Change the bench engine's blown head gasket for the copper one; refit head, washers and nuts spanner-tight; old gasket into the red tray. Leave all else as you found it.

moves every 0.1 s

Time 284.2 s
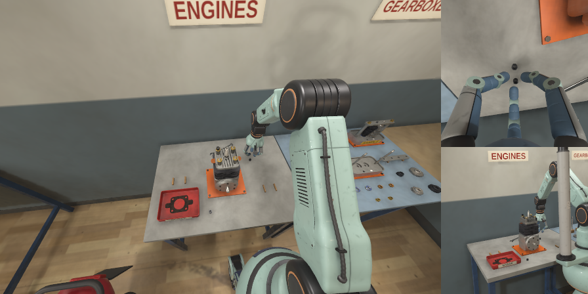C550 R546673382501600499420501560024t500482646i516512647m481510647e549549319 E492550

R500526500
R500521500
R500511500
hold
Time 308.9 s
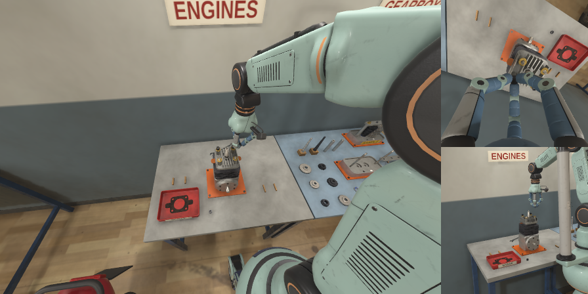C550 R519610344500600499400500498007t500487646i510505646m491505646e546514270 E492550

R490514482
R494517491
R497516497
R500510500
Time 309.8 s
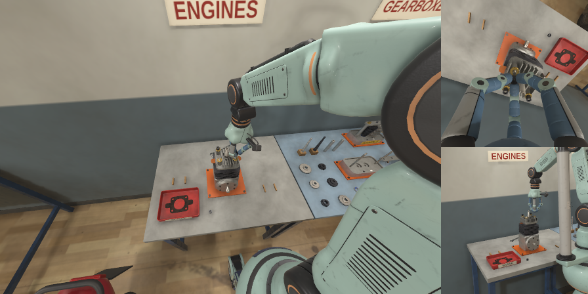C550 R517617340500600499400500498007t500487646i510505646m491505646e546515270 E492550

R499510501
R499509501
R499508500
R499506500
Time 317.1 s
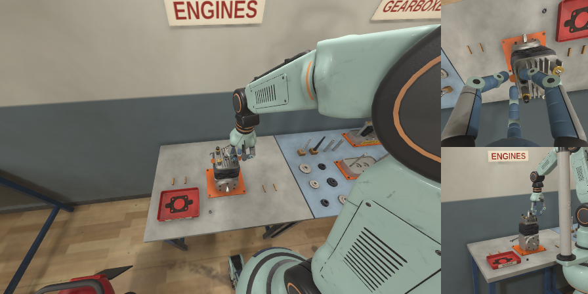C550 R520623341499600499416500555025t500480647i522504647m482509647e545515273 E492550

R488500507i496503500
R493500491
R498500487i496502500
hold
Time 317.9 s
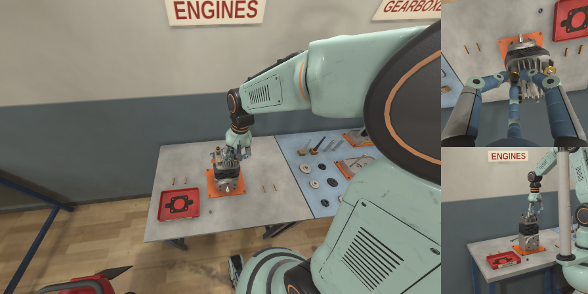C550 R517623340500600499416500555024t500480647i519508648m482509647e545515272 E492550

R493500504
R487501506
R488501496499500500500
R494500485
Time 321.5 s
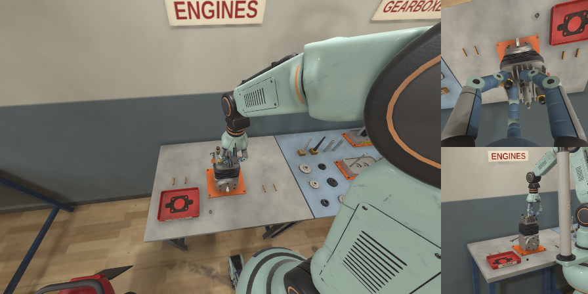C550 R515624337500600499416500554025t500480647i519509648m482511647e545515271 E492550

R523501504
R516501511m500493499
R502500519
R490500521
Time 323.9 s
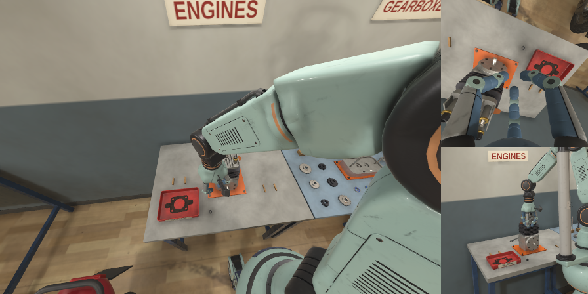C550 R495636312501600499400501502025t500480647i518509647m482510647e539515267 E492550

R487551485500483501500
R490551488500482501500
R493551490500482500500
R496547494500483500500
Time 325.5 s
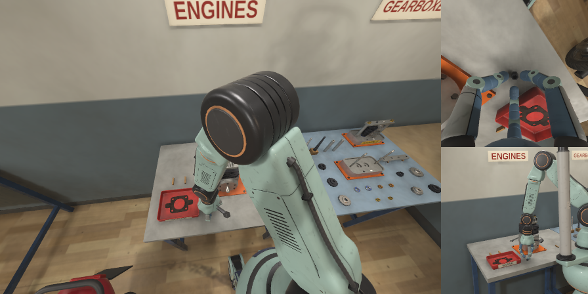C550 R490683306500600499409499460025t500480647i518509647m482510647e511537293 E492550

R500507500
R500507500
R500507500
hold
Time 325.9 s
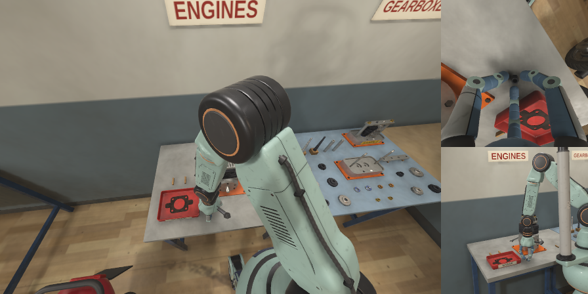C550 R490686306500600498408499460025t500480647i518509647m482510647e510539295 E492550

hold
hold
Rt500507499i494498499m505498499
hold
Rt500506500i495498500m505498500
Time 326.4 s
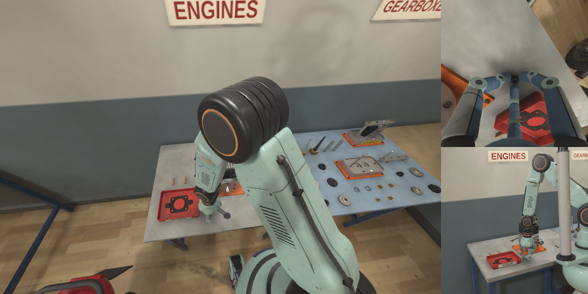C550 R490686306500600498409499460016t500485647i514508647m485508646e510539295 E492550

Rt500505500i496498500m504498500
Rt500505500i496498500m504498500
Rt500502500i498498500m504497500
R500499500t500505498i494496497m506496497
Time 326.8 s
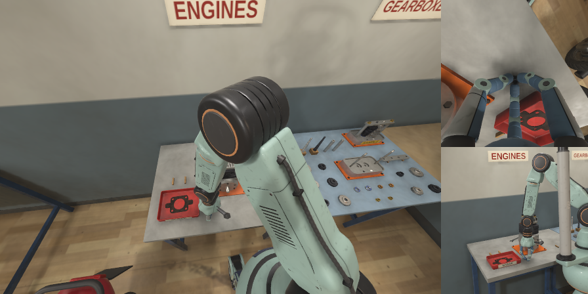C550 R490686306500600498409499460010t500489648i512507647m488507647e510539295 E492550

R500492500t500509494i488493492m511493492
R500484500t500514492i483490489m516491489
R500474500
R501466500t500512493
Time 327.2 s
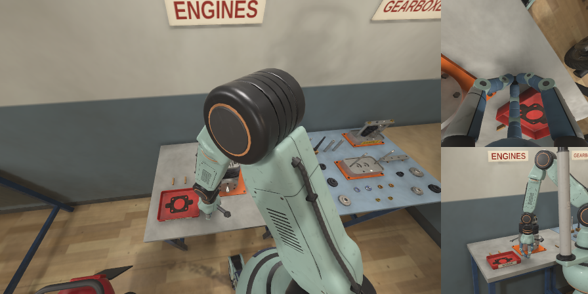C550 R490681305500600498409499460007t500490646i511506646m489506646e514534291 E492550

R501457501
R501451503500501500500
R501449506
R502448509
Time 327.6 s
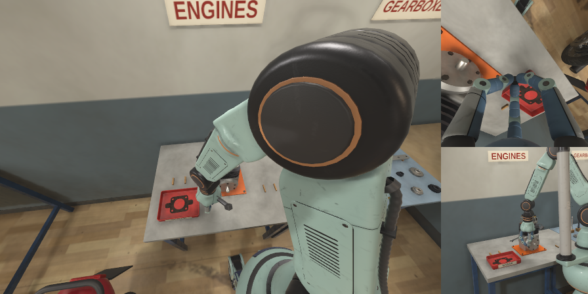C550 R491659307499600499408499460007t500490646i511506646m489507646e526522279 E492550

R504448512500501499500
R505449514
R505448516500501500500
R505448517500501500500
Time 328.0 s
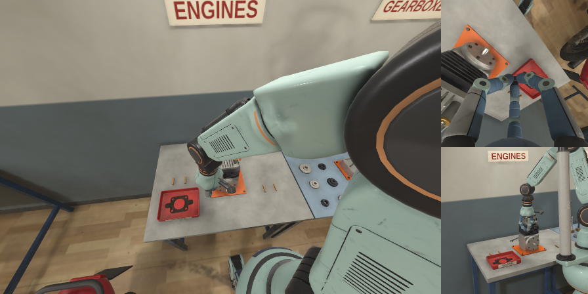C550 R493636312499600499408499461007t500490646i511506646m489507646e539515268 E492550

R506450518
R507452522500501499500
R508458526
R509466530
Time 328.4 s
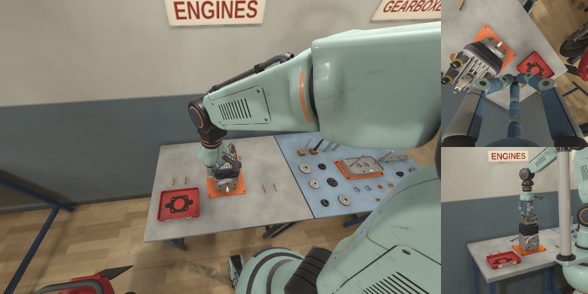C550 R495615321499600499407499462007t500490646i511506646m489507646e545513263 E492550

R510480533500501500500
R511493535
R509505529
R507513522
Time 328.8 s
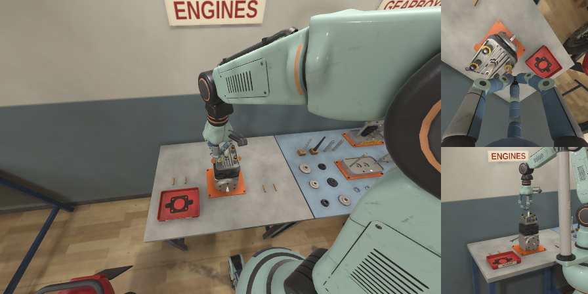C550 R500610335499600498407498463007t500490646i511506646m489507646e543514268 E492550

R504517512
R501516504
R500510500
hold
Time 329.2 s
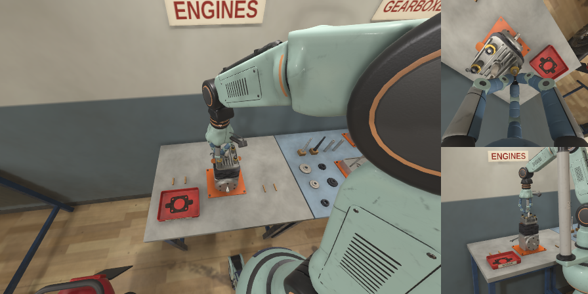C550 R501617338499600499407498463007t500490646i511506646m489507646e541516272 E492550

hold
hold
R500509500500500499500
R501516499
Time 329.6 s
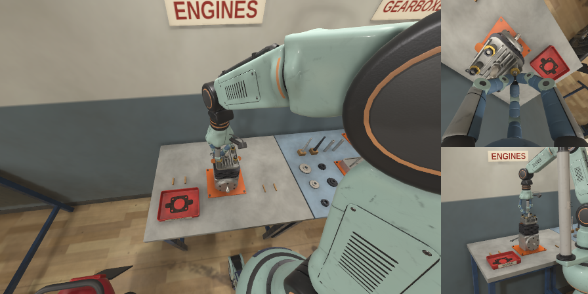C550 R501619338500600499407499463007t500490646i511506646m489507646e541516273 E492550

R501514500500500499500
R500507500
R500504500
R500504500500503500500
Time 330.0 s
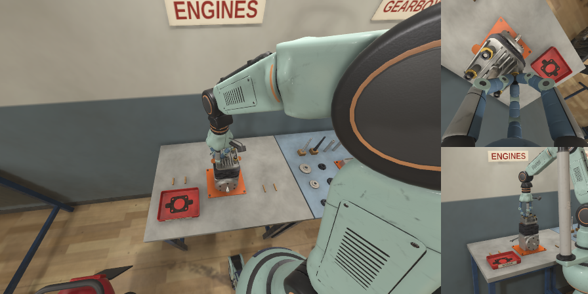C550 R501622338500600499407500464007t500490646i511506646m489507646e540517274 E492550

R500503500500517500500
R500501500500531500500
R500501500500539500500
R500501500500538501500t500512494m514491491
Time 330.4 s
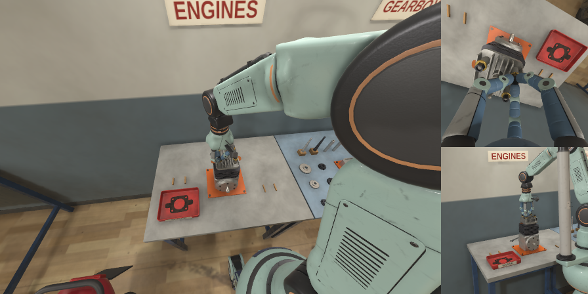C550 R501623338500600499400500508007t500490646i511506646m490507646e540517274 E492550

R500501500500523501500
R500501500500508500500i483492489
hold
hold
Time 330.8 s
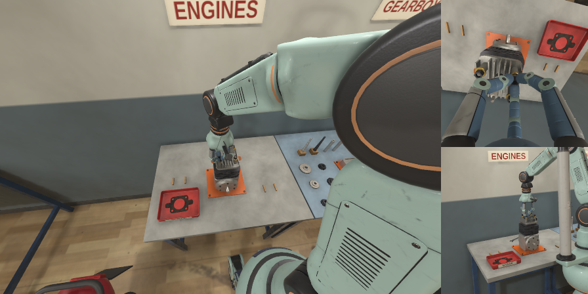C550 R501623338500600499402500522007t500490646i511506646m489506646e540517274 E492550

Rt500496499i502501499m497502499
Ri504502500m497502500
Rt500495499m497502500
Rt500494500i504502500m496502500
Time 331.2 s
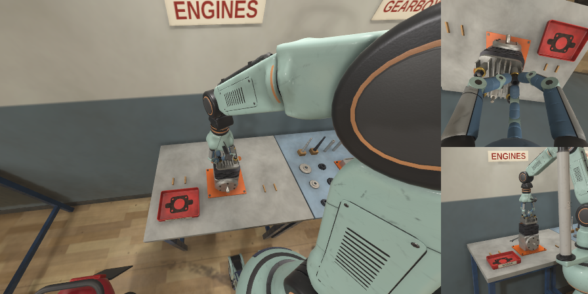C550 R501623338500600499402500522015t500485645i514508646m486508645e540517274 E492550

Rt500495501i504503500m496502500
Ri503502501m497501501
Rt500499501i501501501
Rm500500501
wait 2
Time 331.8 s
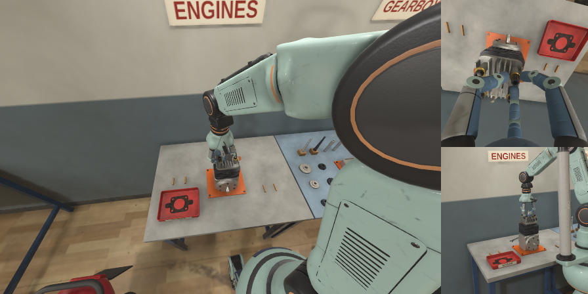C550 R501623338500600499402500522023t500481646i517510646m483510646e540517274 E492550

R492500502
R485500502
R490501492
R499500484t500505499
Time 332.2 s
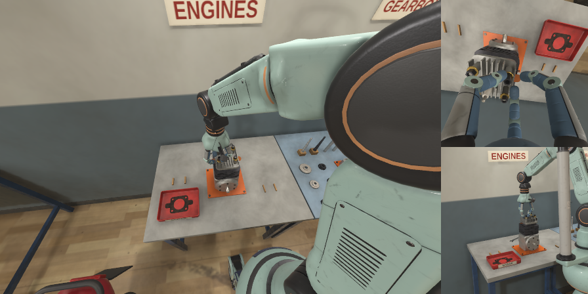C550 R497623336500600499402500522025t500478647i517510646m483510646e539517274 E492550

R513500489t500510497
R523500501t500505499
R520500511t500499500m500498500
R511501516
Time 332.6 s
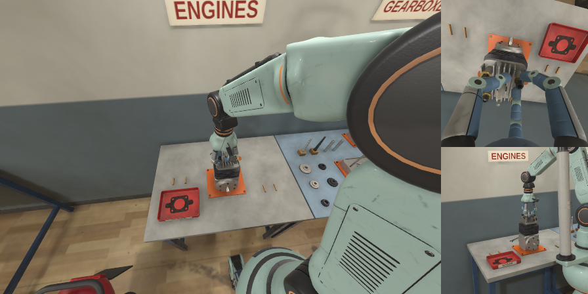C550 R504623337499600499402500521023t500483646i517510646m482512647e542516272 E492550

R495500518t500497501m502496499
R481500516m501500500
R478501505i494504499
R483501491i492503499
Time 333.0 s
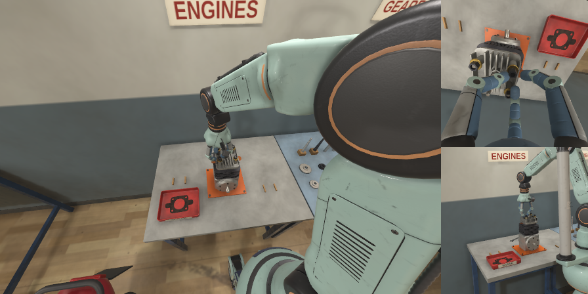C550 R498623341500600499402500521024t500480647i518510647m483511647e538518277 E492550

R493500480
R501500475t500504498i500499500
R512499485
R522500501
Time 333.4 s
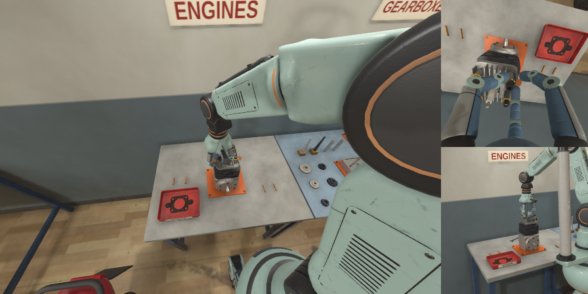C550 R500623334500600499402500521023t500481646i517509647m484512647e541516273 E492550

R520500512m500498500
R511501517
R495501518
R481500516
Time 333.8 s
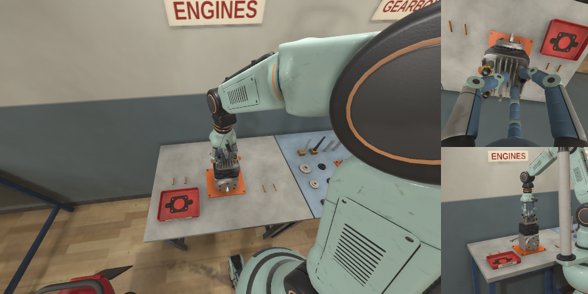C550 R503623340499600499402500521024t500481646i521505647m483511647e540517276 E492550

R478500505i495504500
R483501491i493504500
R493500480
R501500475t500505499i500499500
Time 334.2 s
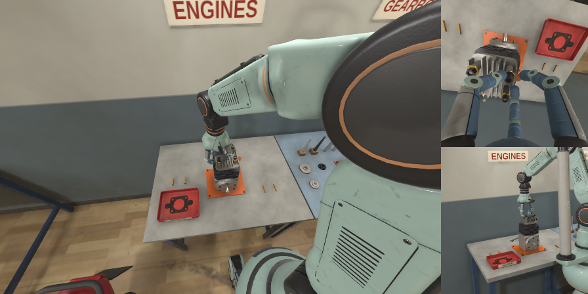C550 R497623336500600499402500521025t500478647i518508647m483510647e538517275 E492550

R512500485t500506498
R522500500
R520500513m500497499
R511501517
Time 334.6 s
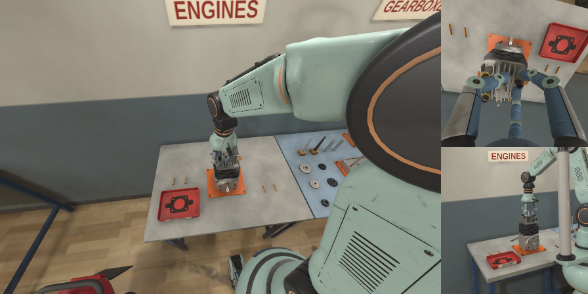C550 R504623337499600499402500522023t500482646i518508647m482512647e541516272 E492550

R495500518m501494499
R481500516
R478500504
R483500491i494504499
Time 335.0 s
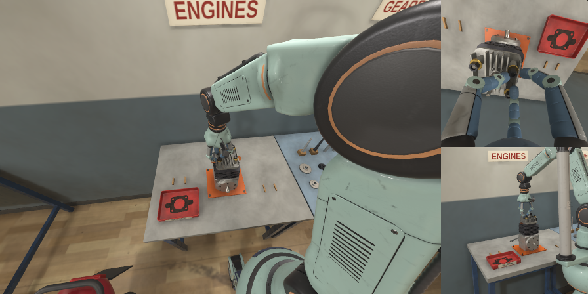C550 R498623341500600499402500521024t500481646i520507647m483509647e538518277 E492550

R493500480
R501501475i500499500
R511500485
R522500500
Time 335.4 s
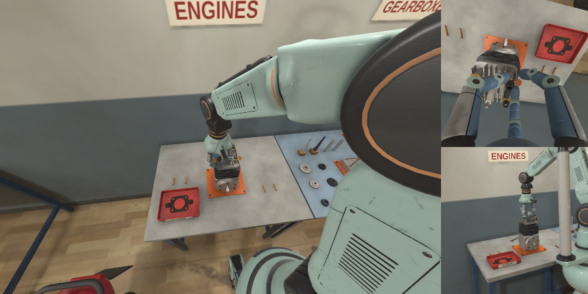C550 R501623335499600499402500521024t500482646i520506647m483514648e541516273 E492550

R521500512m500497500
R512501517
R494500518
R481500516
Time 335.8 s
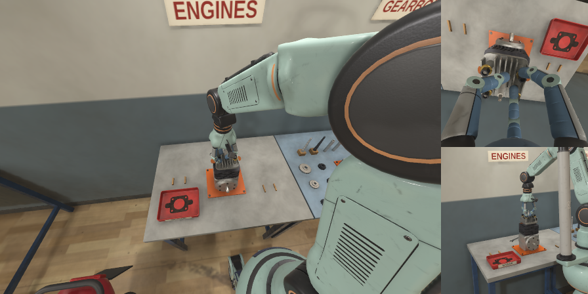C550 R502623341500600498402500522025t500482646i524501647m482508648e540517276 E492550

R479500504i497504500
R483500491
R493500480
R501501475
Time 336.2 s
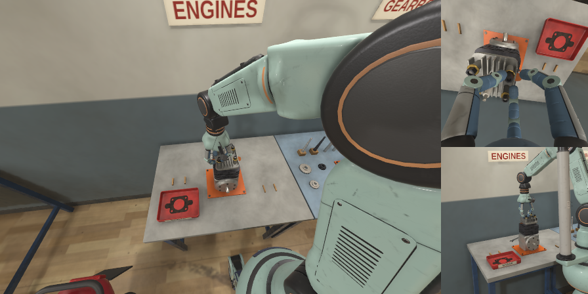C550 R497623336500600499402500521025t500478647i519508647m483508648e538517275 E492550

R511500484
R522500499
R521500512m500497499
R512501517
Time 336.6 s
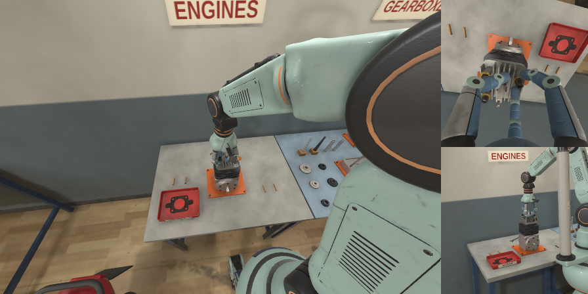C550 R504623337499600499402499521024t500482646i519508647m481510648e541516272 E492550

R495500518m501496499
R482500515m501500500
R486500502i496503499
R496500490
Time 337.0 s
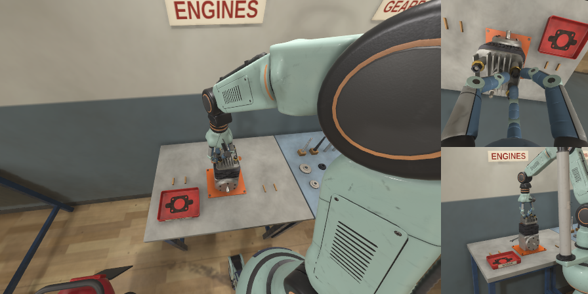C550 R500623340500600499402500522023t500482646i520507647m482509647e539518277 E492550

R502500488
Ri499501500
R500500499
hold
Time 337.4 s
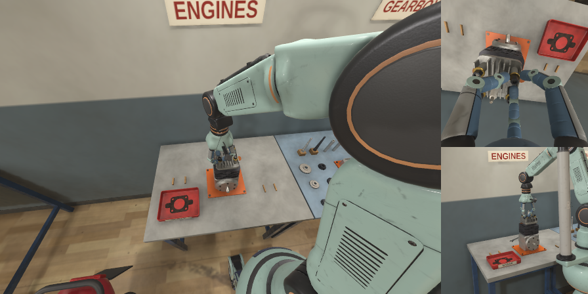C550 R500623338500600499402500522023t500482646i519509647m483509647e540517275 E492550

R499500500
R492500501
R487501501
R491501493
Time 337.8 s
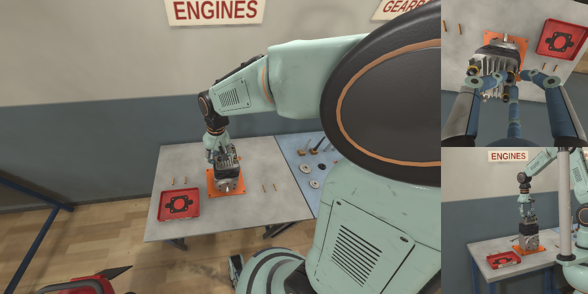C550 R497624338500600499402500522026t500477647i519509647m483509647e538518276 E492550

R499500485t500505498
R512500489500500500500
R523500500
R520500511m500497499
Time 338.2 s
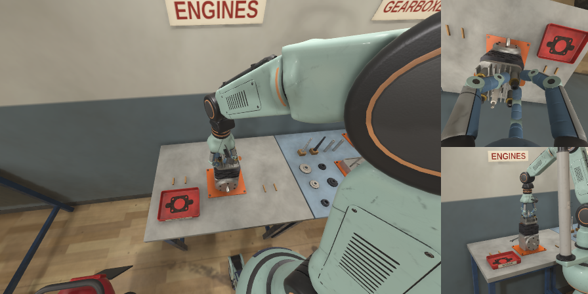C550 R502623335500600499402500521025t500482645i519509647m482516649e541516273 E492550

R511501516m500492499
R495501519
R482500516
R479500504
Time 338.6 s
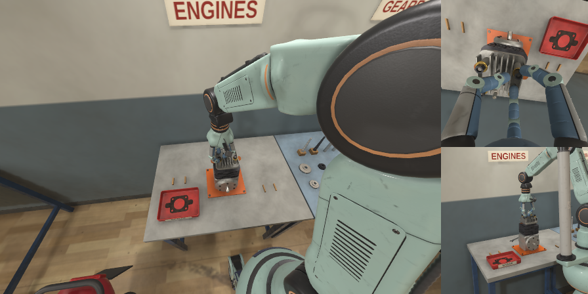C550 R500623342500600499402500521025t500483645i524506648m482508648e539518278 E492550

R483501491i494503500m500499500
R492500480
R501500475i500499500
R511500485t500506498
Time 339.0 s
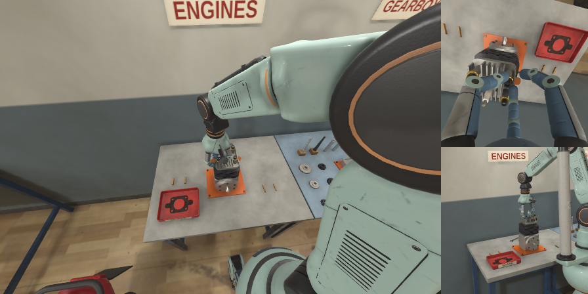C550 R498624335500600499402500521024t500481646i520507648m482508648e539517274 E492550

R522500500
R520501512m501496499
R511501516
R494500518
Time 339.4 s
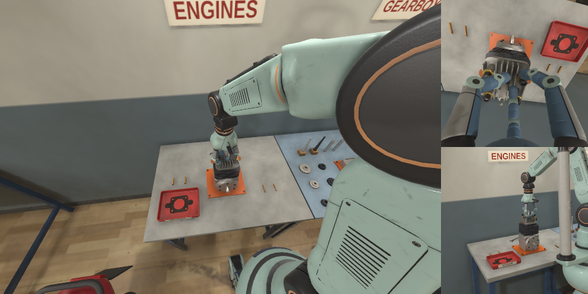C550 R504624339500600499402500522023t500482645i521507648m482507647e540517274 E492550

R481500516
R479500504
R484500490
R493500480
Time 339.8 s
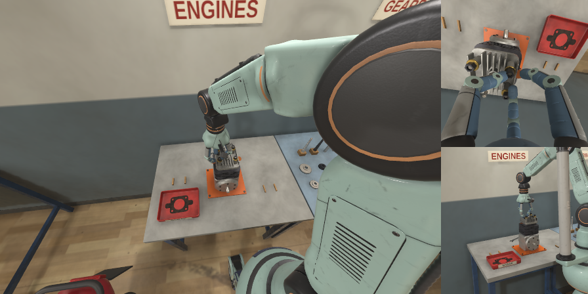C550 R498624340500600499402500521025t500479647i521507648m482507647e538518276 E492550

R501501475
R511500484t500506498
R522500500
R521500512m501495499
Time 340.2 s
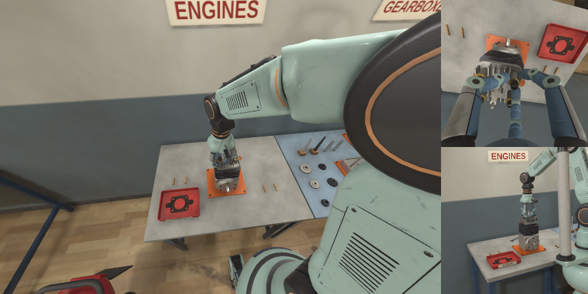C550 R503624336500600499402500521026t500482645i520507648m480513649e541516272 E492550

R512501516
R494500518
R481500516
R479500504i496503500
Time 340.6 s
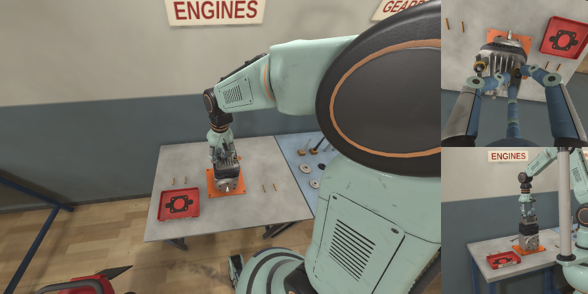C550 R500624342500600499402500521025t500482645i524506648m482505647e539518278 E492550

R484500490
R493500480
R501501475
R511500485
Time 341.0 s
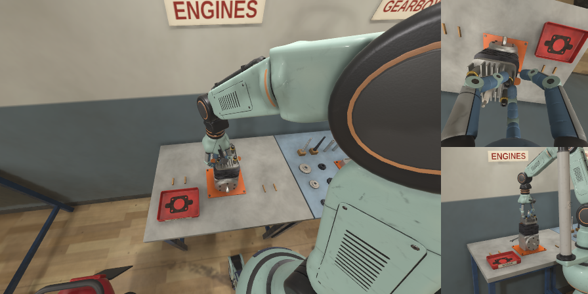C550 R498624335500600499402500521024t500481646i519508648m481506648e539517274 E492550

R522500500
R521500511m501495499
R512501515m501491498
R496500508
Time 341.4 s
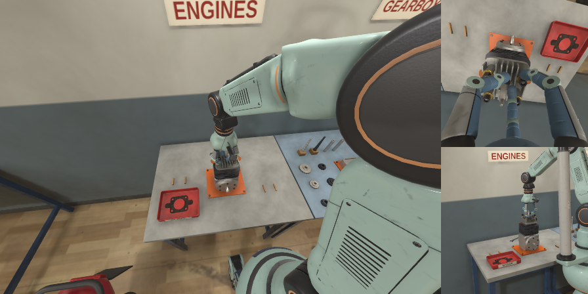C550 R504624339500600499402500522023t500482645i520507648m481505647e540517274 E492550

R485500500m501499499
R488500498i499502500
R496500499i499501500
hold
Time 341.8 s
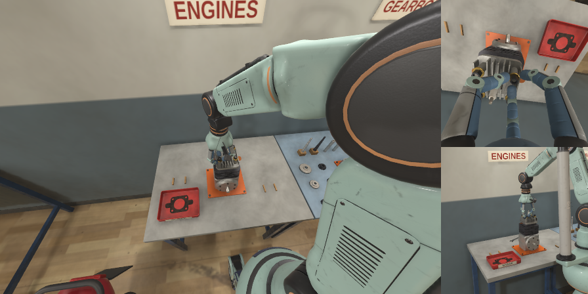C550 R500624338500600499402500522022t500482645i519509648m482505647e539517275 E492550

hold
R500490500
R500477500
R500462500
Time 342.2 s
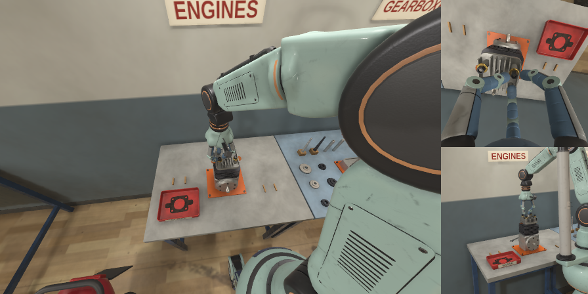C550 R500617338500600499402500522022t500482645i519509648m482505647e540516273 E492550

R500454500
R501469500
R500489500
hold
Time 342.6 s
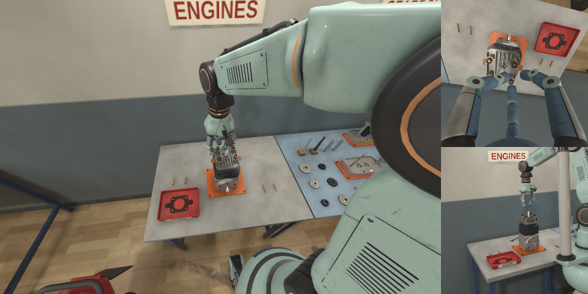C550 R500606338500600499402500522022t500482645i519509648m482505647e543515269 E492550

hold
hold
R501500500t500491503i507505502m492505503
Rt500470507i524515505m476516506
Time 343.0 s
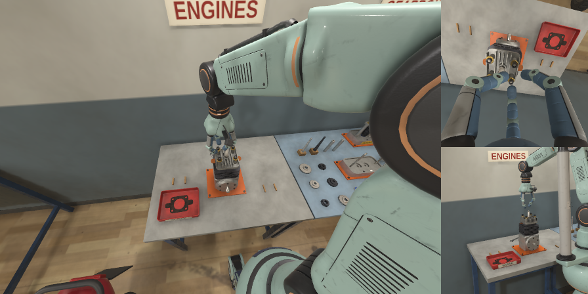C550 R500606338500600499402500522032t500477648i522511649m478507648e543515269 E492550

R500500500t500456506i539524502m466524504
Rt500450498i535522499m459529498
Ri531519494m470521495
Rt500481495m480513495
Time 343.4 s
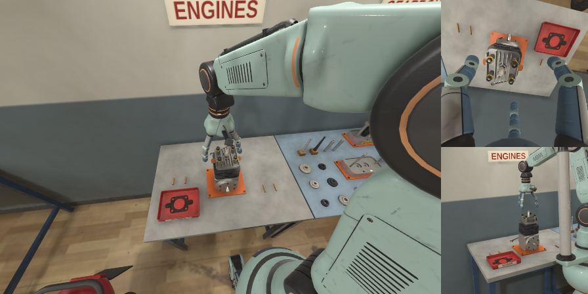C550 R500606338500600499402500522128t500425649i561535650m438535650e543515269 E492550

Rt500494498
Rt500496498m496503498
Rt500498499
Rt500500499i503501498m497502498
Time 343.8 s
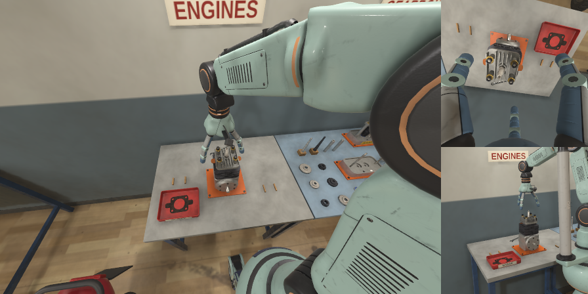C550 R500606338500600499402500522142t500418646i571541647m429541647e543515269 E492550

Rt500509503i494497502m506497502
Rt500512504i491495503m509495503
Rt500513504
Rt500513504i491495503m509495503
